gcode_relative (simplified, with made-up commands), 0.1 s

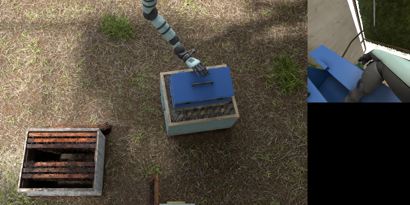R 181 453 474, 42 73 -54, 27 46 84, 96, tips 16 -14 122, 26 105 125, 5 106 125, -16 106 122, -40 102 103. Base. Camera 1127 521 2261, -33 -15 -93, -38 92 -2

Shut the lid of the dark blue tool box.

G91 G1 X-3.9 Y-4.0 Z-2.1 A1.1 B-0.8 C0.0 S96.0
